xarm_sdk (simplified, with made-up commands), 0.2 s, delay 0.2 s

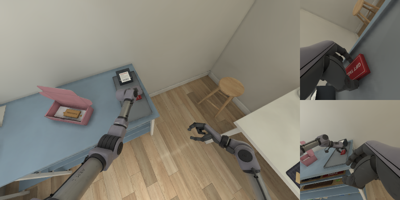R 401 -197 171, -15 83 -53, 96 26 13, 28, tips 15 26 124, 22 68 125, 5 68 125, -11 40 66, -27 38 59. L 704 180 21, 38 21 -90, -59 80 -6, 29, tips 14 -15 124, 23 -75 126, 5 -44 69, -11 -40 61, -27 -38 56. Base. Camera 226 9 794, 49 7 -87, 14 -99 0
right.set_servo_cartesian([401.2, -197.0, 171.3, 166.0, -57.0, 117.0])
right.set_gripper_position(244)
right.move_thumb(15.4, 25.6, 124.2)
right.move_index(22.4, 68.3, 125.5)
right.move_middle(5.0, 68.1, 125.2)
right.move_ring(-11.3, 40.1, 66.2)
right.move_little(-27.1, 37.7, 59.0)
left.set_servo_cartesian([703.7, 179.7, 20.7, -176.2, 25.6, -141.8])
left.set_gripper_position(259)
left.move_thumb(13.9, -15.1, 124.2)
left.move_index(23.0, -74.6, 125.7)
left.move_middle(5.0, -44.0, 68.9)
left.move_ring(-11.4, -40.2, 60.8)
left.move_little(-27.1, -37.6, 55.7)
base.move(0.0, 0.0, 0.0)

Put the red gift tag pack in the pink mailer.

right.set_servo_cartesian([400.8, -197.0, 170.9, 166.0, -57.0, 117.0])
right.set_gripper_position(241)
right.move_thumb(15.9, 25.7, 124.2)
right.move_index(21.9, 67.6, 124.8)
right.move_ring(-11.2, 40.5, 66.2)
right.move_little(-27.4, 38.0, 58.9)
left.set_servo_cartesian([703.1, 179.7, 26.7, -176.4, 25.6, -141.9])
left.set_gripper_position(127)
left.move_thumb(15.3, -25.4, 123.2)
left.move_index(22.0, -63.6, 123.5)
left.move_middle(5.0, -44.0, 65.4)
left.move_ring(-11.5, -41.2, 56.4)
left.move_little(-27.1, -38.1, 53.3)
